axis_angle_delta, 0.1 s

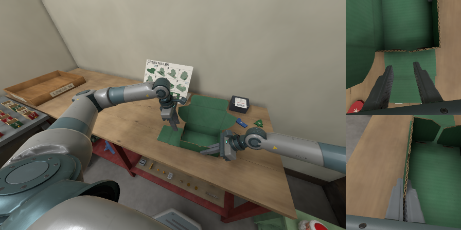R 489 31 20, -10 64 -76, 99 16 1, 3. L 533 217 95, 16 -21 -97, -97 -24 -10, 40. Base. Head 26 43. Camera 127 37 595, 65 32 -68, 44 -90 0

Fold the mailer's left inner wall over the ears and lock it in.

right position: -0.1 0.0 -1.2; rotation: 0.72 0.69 0.07 0.6; gripper: 0.0
left position: -2.2 6.5 -1.9; rotation: 0.52 0.74 -0.42 9.4; gripper: 6.6
base: 0.0 0.0 0.0
